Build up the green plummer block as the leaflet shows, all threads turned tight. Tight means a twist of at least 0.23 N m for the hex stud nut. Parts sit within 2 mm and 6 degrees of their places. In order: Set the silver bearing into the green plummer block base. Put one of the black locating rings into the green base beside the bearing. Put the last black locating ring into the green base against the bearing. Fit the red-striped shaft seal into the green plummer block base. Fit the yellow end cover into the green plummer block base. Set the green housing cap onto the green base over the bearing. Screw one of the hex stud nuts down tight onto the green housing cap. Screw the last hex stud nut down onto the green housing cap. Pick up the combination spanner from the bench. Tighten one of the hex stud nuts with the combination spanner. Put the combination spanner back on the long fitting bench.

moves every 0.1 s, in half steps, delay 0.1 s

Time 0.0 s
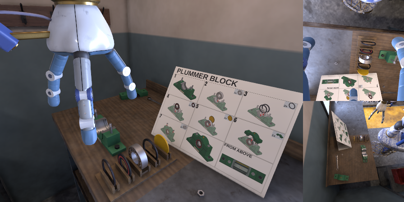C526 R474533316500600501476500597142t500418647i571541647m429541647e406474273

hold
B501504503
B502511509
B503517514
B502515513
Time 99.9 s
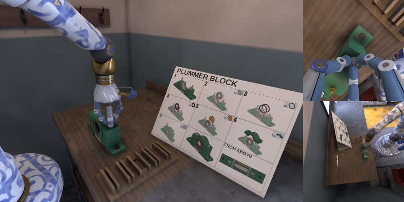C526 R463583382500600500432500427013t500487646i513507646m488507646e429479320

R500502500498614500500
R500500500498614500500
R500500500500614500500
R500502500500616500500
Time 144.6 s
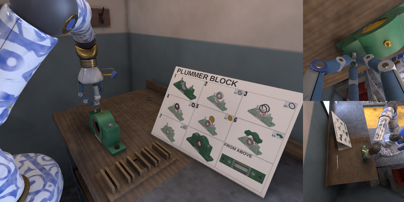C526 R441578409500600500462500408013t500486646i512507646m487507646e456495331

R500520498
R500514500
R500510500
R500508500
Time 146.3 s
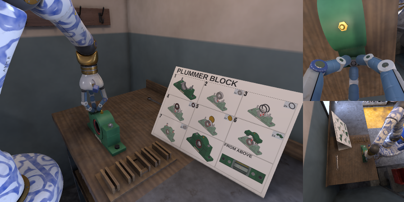C526 R441583408500600500401500515013t500486646i512507646m488508646e441486335

R502502500500614500500
R500500500498614500500
R502502500498614500500
R502502498500614500500
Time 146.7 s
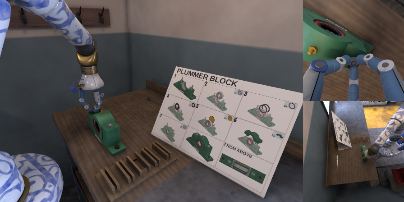C526 R441583409500600500447500584013t500486646i513506646m488508646e433482337

R502502498500616498500i492498497m503495498e478492506
R502502500498614498500
R502502500500614500500
R502502498500616500500
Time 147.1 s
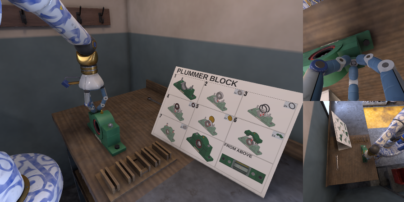C526 R441583409500600500530500596013t500486646i513507647m488507645e428481339

R502502498500616500500
R502502498498616500500
R502502498498614500500m504498499
R502502498500614500500
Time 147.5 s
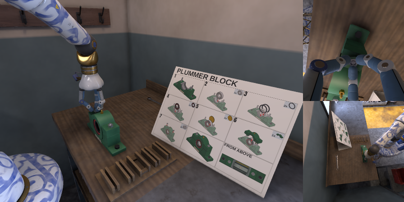C526 R441583409500600500592500539013t500485646i512506646m487506645e423480340

R500502498500614500500e493500503
R500502498498614500500
R502504498498614500500
R500504498498614498500
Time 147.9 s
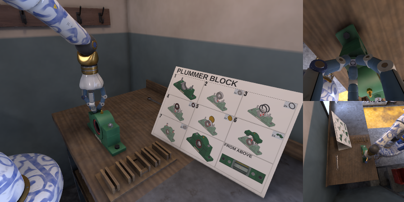C526 R441583409500600500590500455013t500485646i512506646m487506646e421480341

R500502498500614498500
R500502498500608500500
R500502498500566500500
R500504498498524500500
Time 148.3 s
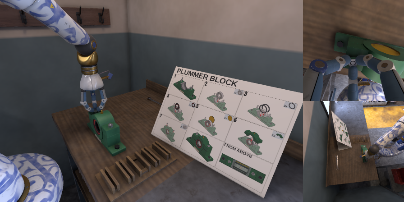C526 R441583409500600501531501405013t500485646i511507646m487506646e418479342

hold
hold
R500502498500496500500t500504498i496498498m504499498
R500502500500494500500t500501499i499499499m501500499
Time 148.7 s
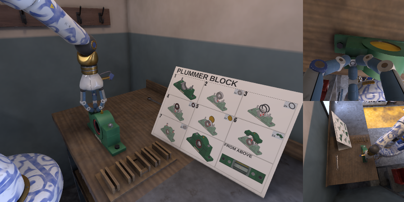C526 R441583409500600500526500403013t500485646i511507646m487506646e418479343

R500504500500484500500t500499500i501500500m499500500
R500504500500470500500t500499500i501501500m499501500
R500502500500436500500t500498500i502501500m499501500
R500500500500404500500t500498500i502501500m498501500
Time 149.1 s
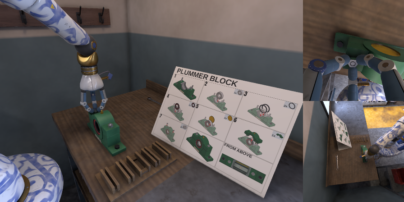C526 R441583409500600500543500410016t500483647i513507646m485507646e418479342

R500500500500388500500t500495500i505503500m496503500e516502493
R500500500500388500500
R500498500500388502500m498502500
R498498500500386502500t500499500
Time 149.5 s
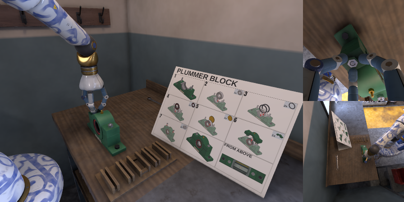C526 R441583409500600500595500470026t500479647i517510646m482509646e421480341

R500500500500388500500t500501500
R502500500500386500500t500501500
R500500500500388502500
R500500500500388502500e522504492
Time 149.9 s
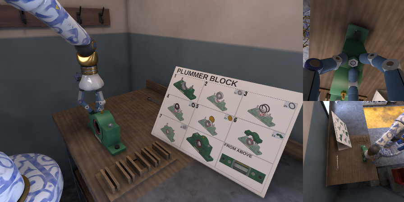C526 R441583409500600500585500552026t500479646i518510646m481510646e423480341

R500500500500386500500
R500500500500386500500
R498500500500388502500
R500500500500388502500
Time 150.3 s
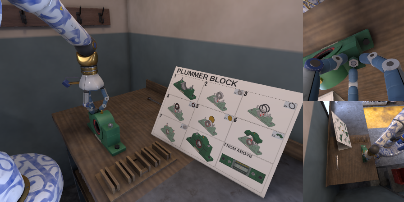C526 R441583409500600500517500599026t500479646i518510646m481510646e427481339

R502500500502386500500e529506489
R500500500502386500500
R500498500500386500500
R500500500500388500500
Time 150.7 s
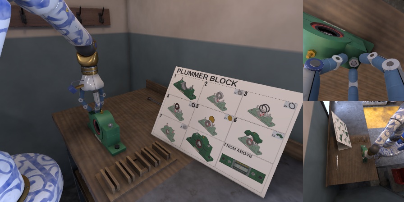C526 R441583409500600500437500577026t500479646i518510647m481510646e433482337

R500500500500388500500
R500500500500388500500e545520489
R500500500500386500500
R500500500500388500500
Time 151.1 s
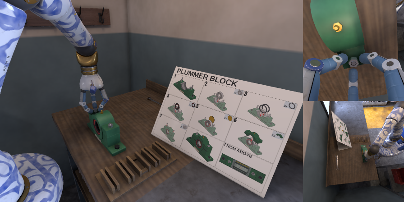C526 R441583409500600500400500503026t500479646i518510647m481510646e441485335

R500500500500388500500
R500500500500394500500
R500500500502434500500
hold
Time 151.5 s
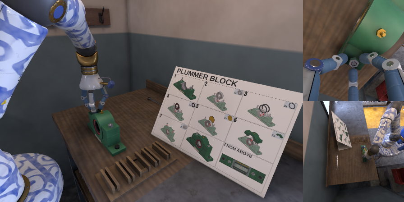C526 R441584409500600500427500432026t500479646i518510647m481510646e451491333

R500498500500496500500
hold
R500500500
Rt500502500i498499500m502500500
R500500500500500500500t500505500i496498500m504498500
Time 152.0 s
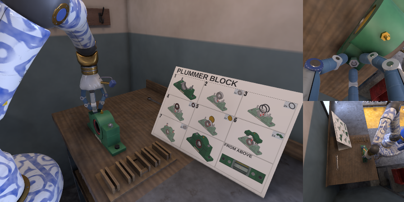C526 R441583409500600500430500428026t500479646i518510647m481510646e452492333

R500500500500496500500i496498500
Rt500505500i496497500m504498500
R500502498500506500500t500505500i496497500m504498500
R500502498500546500500t500505500i496497500m504498500
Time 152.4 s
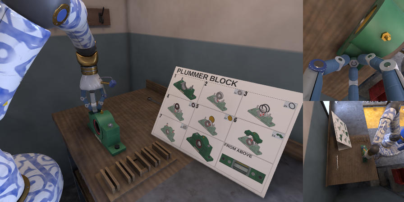C526 R441583409500600500431500427017t500484646i514508647m485508646e453492333

R500500500500588500500t500502499i498499499m502499499e466478507
R498500500500606500500t500505497i493497496m507495496
R500500500500610500500t500510495i487494493m512492493
R500500500498610500500t500511494i486493492m513491492
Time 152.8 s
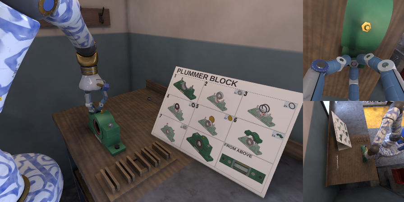C526 R441584409500600500404500473014t500486647i513507647m487508647e446488334

R500500500498610500500
R500500500500610500500
R500498500500610500500m512492493
R500498500500610500500i487494493
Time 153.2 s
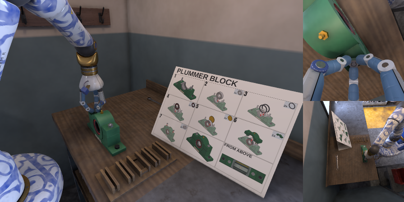C526 R441584408500600500415500552012t500487646i512506646m488507646e436484337

R500500500500608500500e476492507
R500500500500608500500
R502498500500610500500
R502498500498610500500
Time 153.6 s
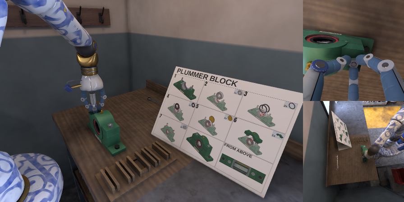C526 R441584408500600500480500598012t500487646i512506646m488507646e430481338

R502500500498610500500
R502500500500608498500
R502500498500608498500
R502500498500608500500e491498502
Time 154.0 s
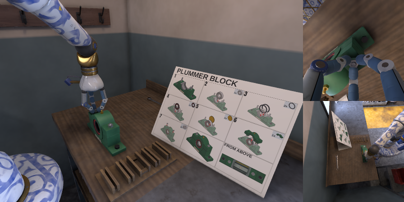C526 R441584409500600500559500580012t500486646i513506646m488507646e425480340

R502500498500610500500i486495492m511492493
R502500498498610500500
R502500498498608500500
R502500498500608498500
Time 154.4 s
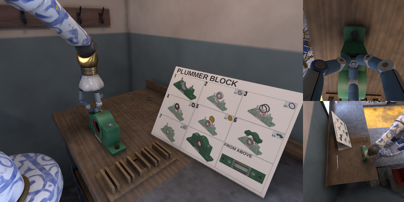C526 R441584409500600500599500511012t500486646i512506646m488507646e423480341

R500500498500610498500
R500500498500610500500
R500500498498610500500i487495494
R500500498498610500500
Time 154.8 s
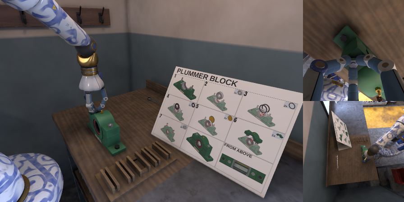C526 R441584409500600501575501434012t500486646i512506646m487506646e420479342

R500500498500604498500
R500500498500582498500e498500498
R500500498498560500500
R500500498500546500500
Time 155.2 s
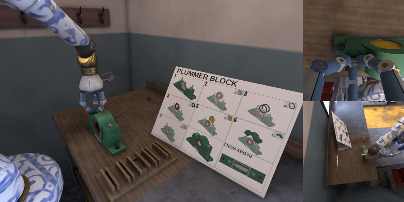C526 R441584409500600501512501401012t500486646i512507646m487506646e418479343

R500500498500544500500
R500500498500540500500i489494494e480500510
R500500498498524500500
hold
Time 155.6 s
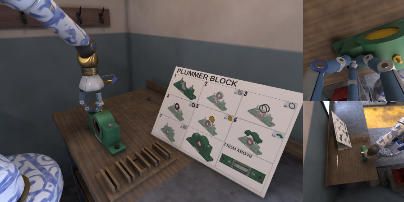C526 R441584409500600500478500403012t500486646i511507646m486506646e416479344

R500500498500500500500
hold
hold
R500500498500496500500t500508497i492495496m509495496
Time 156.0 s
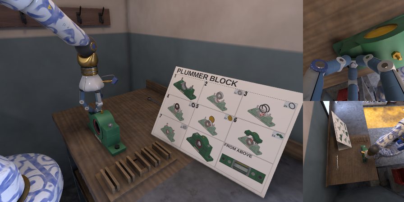C526 R441584409500600500474500403012t500486646i511507646m486506646e415479344

R500498498500492500500t500502499i498499499m503499499
R500498498500484500500t500499500i501500500m499500500
R500500500500472500500i501501500m499501500
R500500500500440500500t500499500i502501500m499501500
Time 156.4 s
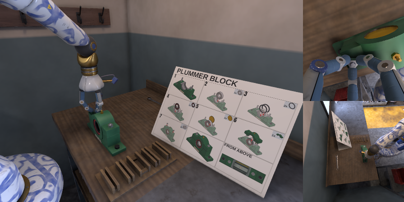C526 R441584409500600500480500402015t500485647i512507646m485506646e415479344

R500500500500408500500t500498500i502501500m499502500
R500498500500394502500t500496499i504502499m497502499
R500500500500390502500t500496499i503501500m497502499
R500500500500390500500i502501500m499501500
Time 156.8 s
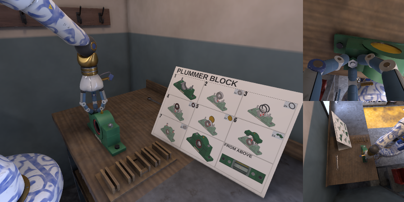C526 R441584408500600500539500408020t500481647i514509646m483508646e417479343

R500500500500390500500t500499500i502501500
R500498500500392500500m500501501
R500500500500392502500i502501500
R500500500500390502500m500501500
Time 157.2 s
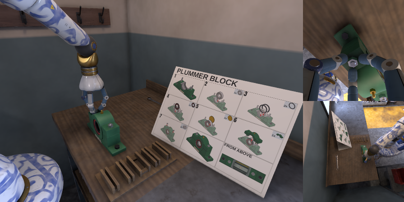C526 R441584409500600500594500466025t500479646i517510646m482509646e418479343

R500500500502390500500
R500498500502392500500m500501500
R500498500500390500500
R500500500500392502500
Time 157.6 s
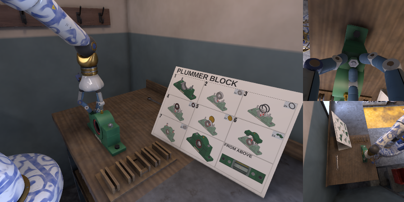C526 R441584408500600500589500546026t500479646i518510646m482510646e420479342

R500500500500392502500
R500500500500390500500
R500500500500392500500
R500500500500392500500
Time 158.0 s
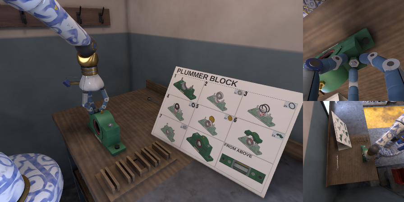C526 R441584409500600500527500596026t500479646i518510646m482510646e422480341

R500500500500390500500
R500500500500390500500e522504492
R502498500500392500500
R502498500500390502500
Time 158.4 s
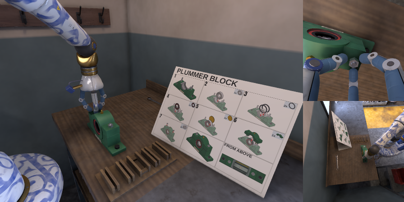C526 R441584409500600500448500585026t500479646i518510646m482510646e425480340

R498500500500392502500
R500500500500392500500
R500500498502390500500
R500500500502390500500
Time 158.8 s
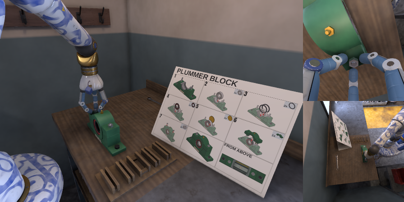C526 R441584409500600500402500520026t500479646i518510646m482510646e430481339

R500500500500392500500
R500500500500392500500
R500500500500390500500
R500500500500392500500
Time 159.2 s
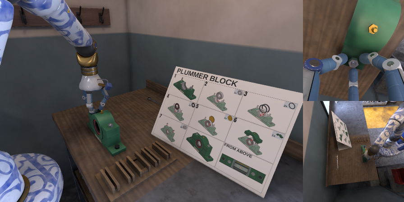C526 R441584409500600500419500442026t500479646i518510646m482510646e435483337

R500498500500398500500e543518488
R500498500500438500500
R500500500502478500500
hold
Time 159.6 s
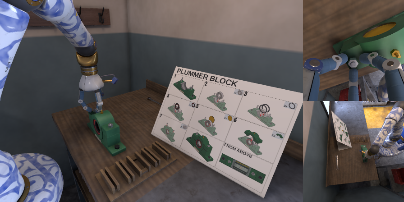C526 R441584408500600500473500404026t500479646i518510646m482510646e442486335

hold
Rt500502500i499499500m502499500
Rt500504500i497498500m504498500
R502500500500502500500m504498500
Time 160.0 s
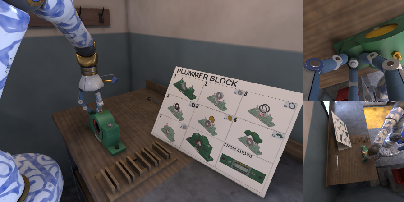C526 R441584409500600501475501403024t500480646i518510646m483510647e443486335

R502500500500510500500t500504500i496498500m504498500
R500500498498550500500t500504500i496498500m504498500
R500500498498592500500t500504501m501500500
R500500500500610500500t500499500i496498500m500500499
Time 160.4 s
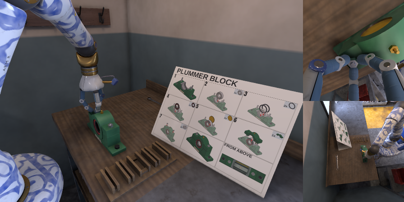C526 R441584408500600500451500413016t500484647i514508646m486509647e441485335

R500500500500612500500i498499500
R500500500500614500500t500505498i496497498m507495497
R500500500500614500500t500510496i490495494m512492494
R500500500498614500500t500513495i486493492m516490492
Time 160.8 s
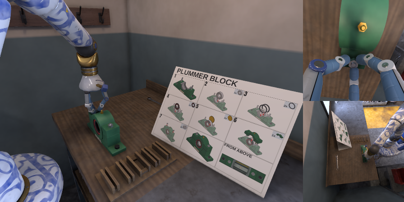C526 R441584408500600500402500480015t500485646i513506647m486509647e433482338

R500500500498614500500t500511495
R500498500500616500500m514490492
R500498500500614498500
R502500500498612500500
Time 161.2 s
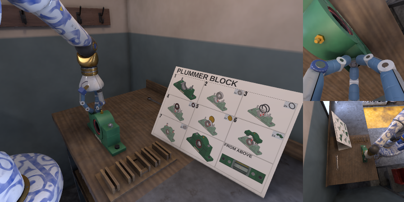C526 R441584408500600500420500561013t500486646i512507646m488509646e427481340

R502500500498614500500
R502498500500614500500
R502498500500616498500
R502500500500616498500
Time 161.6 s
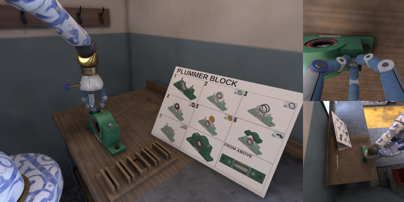C526 R441584409500600500494500600013t500486646i513506646m488508646e423480341

R502500498500614500500
R502498498500614500500i487494493m513492493
R502498498498614500500e496500501
R502500498498614500500
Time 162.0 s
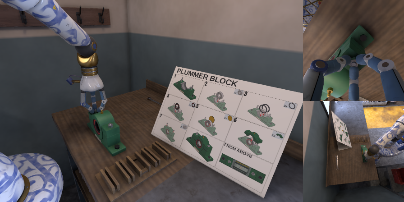C526 R441584409500600500572500570013t500486646i513506646m488508646e420479342

R502500498500612500500
R502500498500614498500
R502500498498616498500
R502500498498614500500i485495492m513493492
